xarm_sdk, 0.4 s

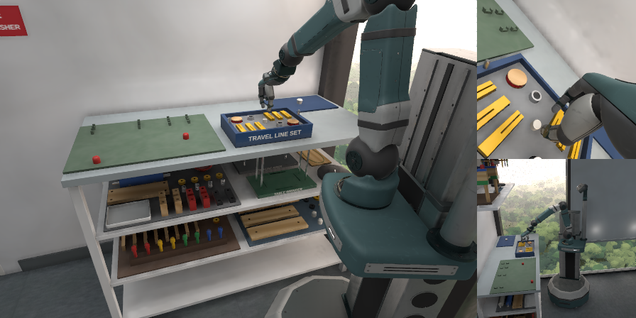R 284 -433 104, -1 -3 -100, 46 -89 2, 14, tips 15 26 124, 15 67 125, 6 44 74. Base. Camera 359 610 460, 2 -87 -49, -100 -3 1
arm.set_servo_cartesian([284.0, -433.1, 103.9, 178.7, 1.2, 27.3])
arm.set_gripper_position(127)
arm.move_thumb(15.1, 26.0, 124.0)
arm.move_index(15.0, 67.3, 125.3)
arm.move_middle(6.1, 43.5, 73.7)
base.move(0.0, 0.0, 0.0)

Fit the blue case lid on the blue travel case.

arm.set_servo_cartesian([275.5, -447.7, 106.7, 178.7, 1.2, 25.8])
arm.set_gripper_position(180)
arm.move_thumb(15.1, 22.1, 124.0)
arm.move_index(15.0, 71.3, 125.3)
arm.move_middle(6.1, 43.7, 74.0)
base.move(-0.1, 0.0, 0.0)
